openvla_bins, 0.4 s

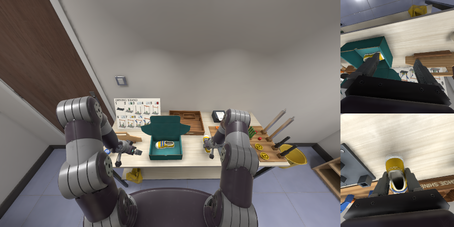R 300 265 914, 2 41 91, -100 -4 4, 44. L -244 245 756, 14 42 90, -93 -25 27, 94. Base. Camera 898, 0 -71 -71

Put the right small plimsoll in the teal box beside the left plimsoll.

71 115 86 127 75 79 81 128 128 128 128 128 128 255 128 128 128
